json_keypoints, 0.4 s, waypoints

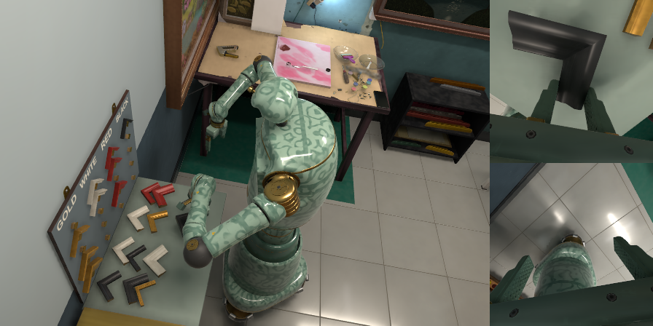R 300 -377 -8, 0 1 -100, -56 -83 0, 110. L 361 103 53, 12 -4 -99, 42 -90 9, 35. Base. Camera 322 1000 1389, -9 -67 -74, -99 0 12
{"right": {"points": [300.4, -378.1, 112.1, 336.6, -323.5, -7.6, 264.0, -431.3, -8.2]}, "left": {"points": [346.5, 107.9, 172.0, 372.7, 78.3, 55.4, 349.7, 128.1, 50.6]}, "base": [0.0, 0.0, 0.000]}

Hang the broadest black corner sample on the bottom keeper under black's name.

{"left": {"points": [356.6, 70.9, 186.8, 424.7, 47.4, 90.3, 417.4, 64.5, 83.0]}}
